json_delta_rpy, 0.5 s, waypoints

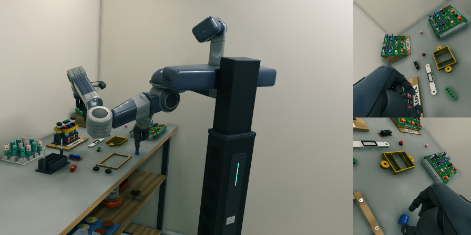R 289 206 38, 0 0 -100, 91 -41 0, 15, tips 15 25 125, 16 68 126, 7 43 74, -10 40 66, -21 39 60. L 407 412 168, -1 0 -100, -82 58 0, 11, tips 15 -28 124, 15 -65 125, 6 -43 74, -10 -40 66, -21 -39 59. Base. Camera -1181 1041 650, 79 -56 -26, -56 -82 9

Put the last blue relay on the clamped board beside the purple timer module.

{"right": {"position": {"x": -0.1, "y": 0.0, "z": -16.5}, "rotation": {"roll": 0.1, "pitch": -0.4, "yaw": 0.0}, "thumb": {"thumb_x": 0.1, "thumb_y": -0.2, "thumb_z": 0.1}, "index": {"index_x": -0.1, "index_y": -0.2, "index_z": 0.0}, "middle": {"middle_x": 0.0, "middle_y": 0.1, "middle_z": 0.2}, "ring": {"ring_x": -0.1, "ring_y": 0.0, "ring_z": -0.1}, "little": {"little_x": 0.3, "little_y": -0.1, "little_z": 0.1}}, "left": {"position": {"x": 0.4, "y": -1.1, "z": -0.9}, "rotation": {"roll": 0.0, "pitch": -0.1, "yaw": -0.1}, "grip": 0.10, "thumb": {"thumb_x": 0.1, "thumb_y": 0.0, "thumb_z": 0.0}, "index": {"index_x": 0.5, "index_y": 0.5, "index_z": -0.1}, "middle": {"middle_x": -0.2, "middle_y": -0.3, "middle_z": 0.2}, "ring": {"ring_x": 0.0, "ring_y": 0.1, "ring_z": 0.0}, "little": {"little_x": -0.1, "little_y": 0.1, "little_z": -0.3}}, "base": {"forward": 0.1, "left": 0.0, "turn_left": 0.0}}
